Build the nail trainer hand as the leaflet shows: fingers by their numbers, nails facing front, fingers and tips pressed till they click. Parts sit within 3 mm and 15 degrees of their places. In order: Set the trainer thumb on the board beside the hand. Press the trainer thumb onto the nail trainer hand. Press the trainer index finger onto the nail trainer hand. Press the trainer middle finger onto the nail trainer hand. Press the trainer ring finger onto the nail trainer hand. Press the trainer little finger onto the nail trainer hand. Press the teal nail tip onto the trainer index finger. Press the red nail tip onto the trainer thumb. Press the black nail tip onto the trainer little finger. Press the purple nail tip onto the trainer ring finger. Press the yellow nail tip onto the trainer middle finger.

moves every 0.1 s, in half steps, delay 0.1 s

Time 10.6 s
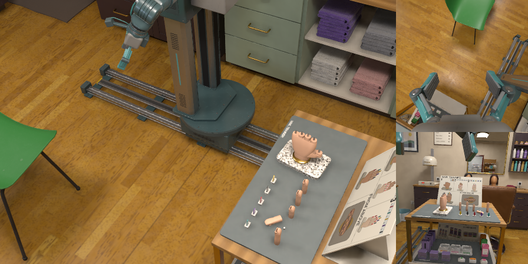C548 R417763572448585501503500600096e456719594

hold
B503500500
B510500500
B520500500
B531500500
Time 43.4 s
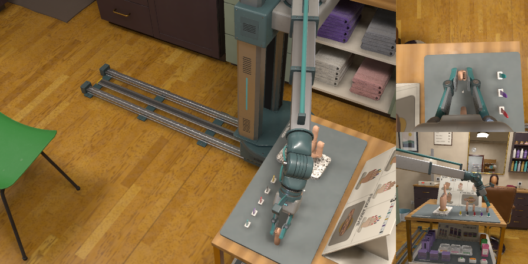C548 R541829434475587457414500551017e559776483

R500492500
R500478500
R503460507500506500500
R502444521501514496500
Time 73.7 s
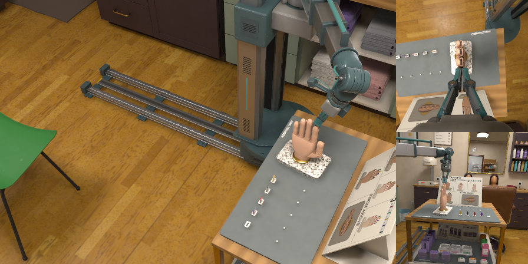C548 R580789511472594521560500580001e595737524

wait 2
R500506500
R500502500498500499510
R500500500498500499508
hold
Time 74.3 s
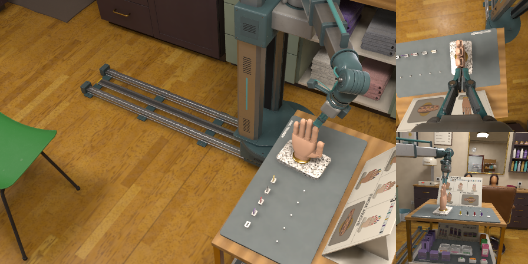C548 R580790511472594521560500580001e595738524

hold
hold
hold
R500498500
R500486500
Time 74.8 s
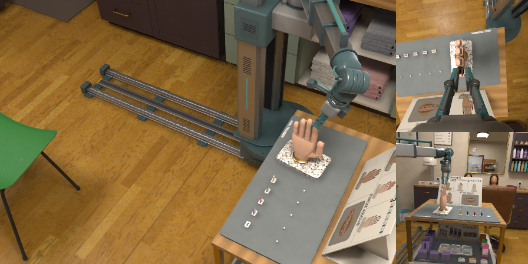C548 R580790511473594520560500580014e594738524

R498470499
R493456495497496500500
R484452491494490498503
R464470478489472495500
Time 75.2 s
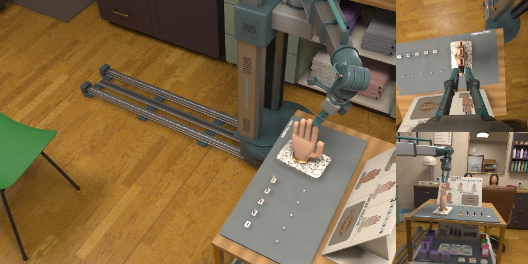C548 R580786511473594520560501580014e594735524

R444496465486454492500
R429522455486442492500
R424538452486436495500
R427550451488434499500
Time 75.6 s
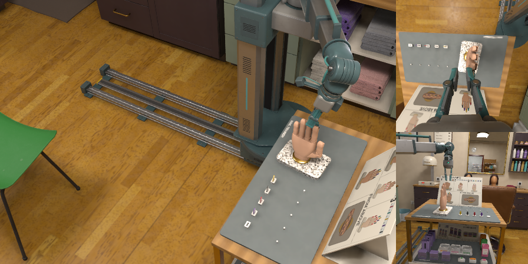C548 R571784506474596506540505592017e587732527

R430558451490434503500
R433566453491434506500
R434570451493434507500
R437572454493434510500
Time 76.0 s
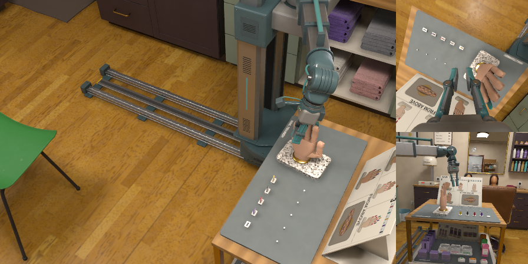C548 R558793497474596490501510599017e575740527

R439574455494434513500
R442578454494436515500
R443580455495436518500
R446584455495438521500
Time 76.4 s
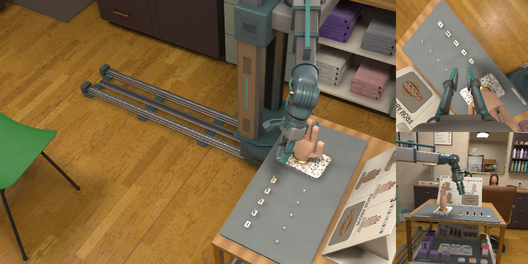C548 R547806488475594476461512591017e566752527

R448584456495438521500
R451588456496440524500
R455588456496442524500
R463582459498456520500
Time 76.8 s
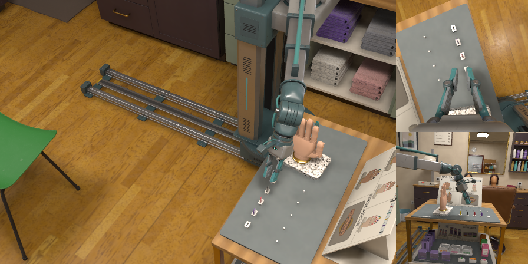C548 R538821480474590464428507569017e558767525

R471570465498470513500
R480550473500484507500
R487534484
R494516491
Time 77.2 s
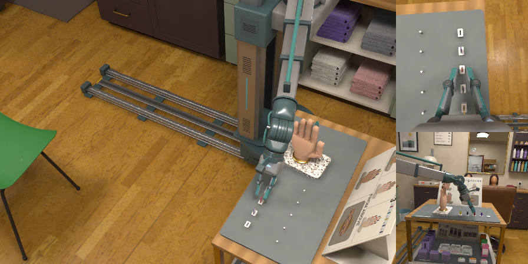C548 R532835474474587457414500552017e553780522

hold
hold
hold
R500500500500500500483
hold
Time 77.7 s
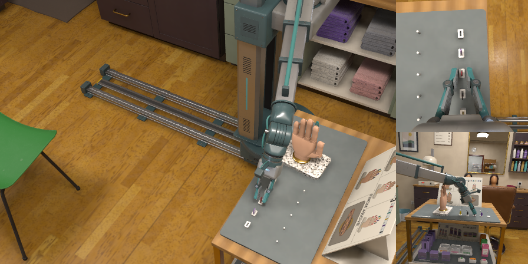C548 R531837473474587457414500551017e552782521

hold
hold
hold
hold
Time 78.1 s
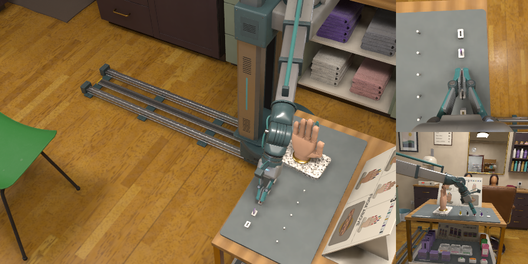C548 R531837473474587457414500551002e552782521

R500492500
R500480500
R506462502500506497500
R517448504500514493500
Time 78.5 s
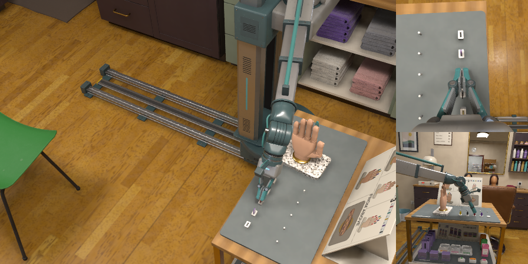C548 R531835473474587457414500551001e552781521

R531438507502526490500
R548432512504540483500
R560430515505552482500
R568432521507558480500
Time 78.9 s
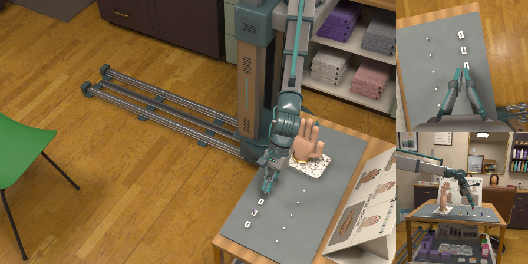C548 R538824474474589463425505566001e556771520

R569436524507560483500
R569440527508562486500
R570444529508564489500
R570448532509564491500
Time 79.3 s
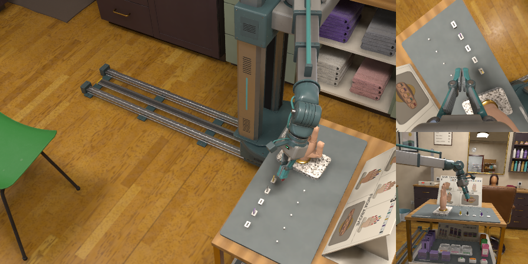C548 R550812479472593477455509589001e567759517

R571454535511564495500
R571458538511564498500
R572462540510566502500
R572466543508566506500
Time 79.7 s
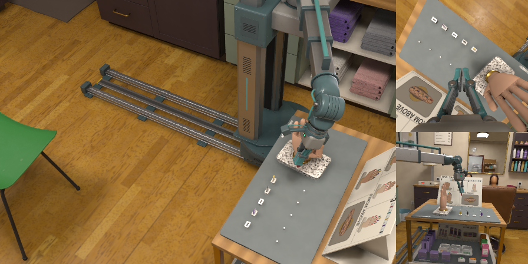C548 R562804485469595494493504600001e580750514

R570470547509566509500
R570476549511564512500
R570482554510564517500
R569488558511562520500
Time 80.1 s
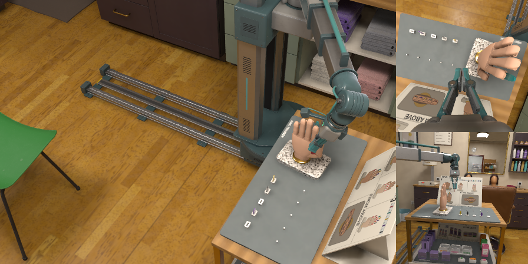C548 R575799493464593512532500595001e593746512

R558498560511552520500
R539510556509536516500
R518518547506520509500
R506518533
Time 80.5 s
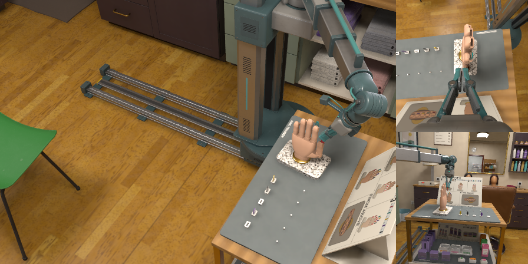C548 R584799504460587528558500581001e604748512

R501512520
hold
hold
hold
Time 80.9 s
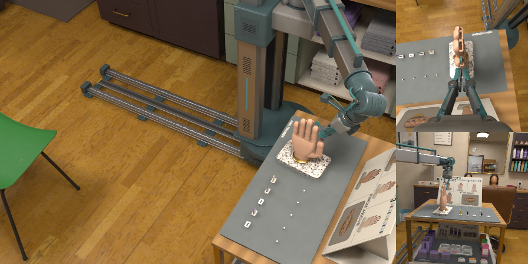C548 R585801507460587530560500580001e605751515

hold
R500502500500502500500
R500506500
R500510500
R500512500
R500514500
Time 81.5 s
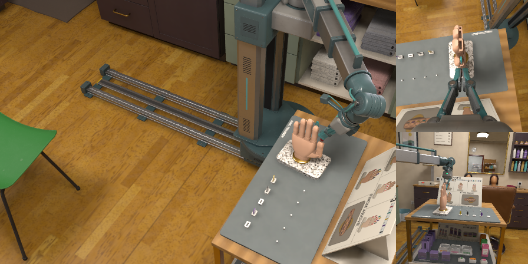C548 R585802507460587530561500580001e605751515

R500514500
R500514500
R500514500
R498514499
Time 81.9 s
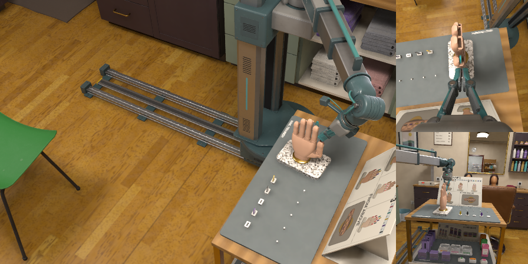C548 R585804507460587530561500580001e605753515

R498516499
R498520499
R498518499
hold
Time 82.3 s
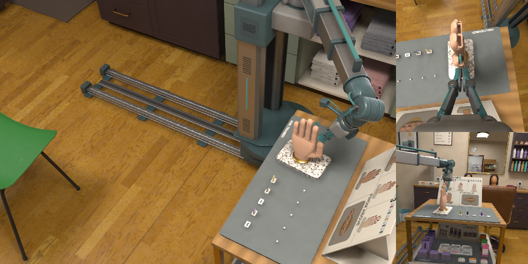C548 R585806507460587530561500580001e605755515

hold
R498506499
R500502500500500500510
R500500500500500500508
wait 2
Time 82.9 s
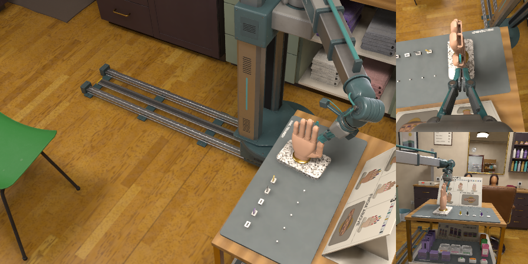C548 R585806507460587531561500579001e605755515

hold
hold
R500498500
R502486497
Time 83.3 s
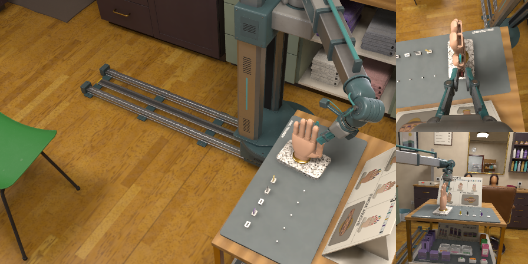C548 R585806507460587530561500580014e605755515

R507472493500498500500
R509458484497492498500
R506452475495482494503
R494464464493466485500
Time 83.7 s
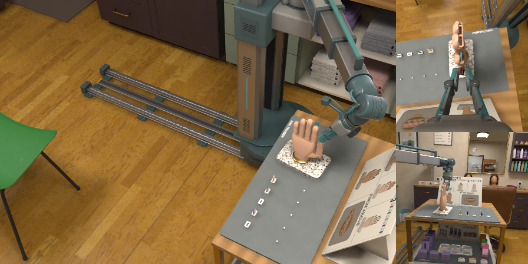C548 R586802506460587529559500580014e606752514

R481480455492448480500
R466498451492436477500
R459510454490430479500
R451520458493428483500
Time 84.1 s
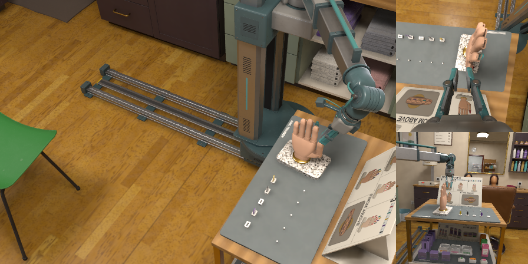C548 R583797499464592515535499594017e602745515

R448528463492428487500
R442536467491428491500
R440540470492430494500
R434546476491430499500
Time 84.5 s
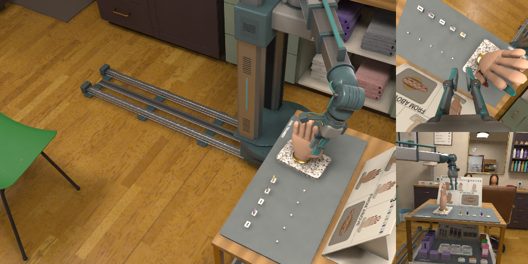C548 R574802492470595496492502600017e591747519

R430550478492430501500
R424556483491432506500
R422560487491434509500
R419566490492438511500
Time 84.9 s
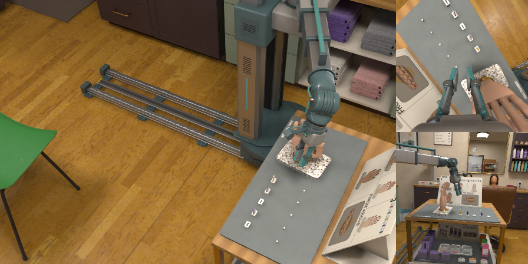C548 R562810488475595480451506587017e578755524

R417570493494440515500
R414578494496446517500
R417582493497452515500
R436576487498468510500
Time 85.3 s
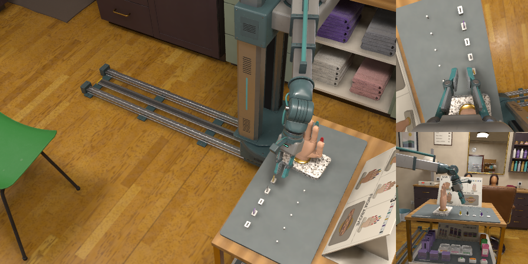C548 R547823486478592467423504563017e564767529

R457564482
R478544480
R489530485
R494514491502500501500
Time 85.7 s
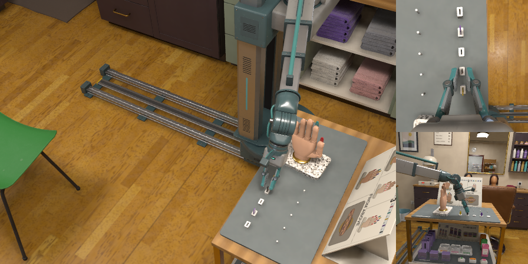C548 R538835483479591463414501552017e555778528

hold
hold
hold
R500500500500500500483
hold
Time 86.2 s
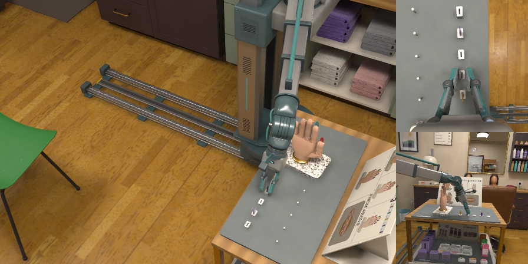C548 R537837482478591464414500552017e555780526

hold
hold
hold
hold
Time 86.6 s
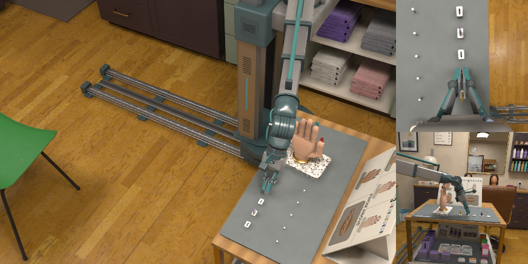C548 R537837482478591464414500551002e555780526

hold
hold
R500498500
R500486500
R502470501500502500500
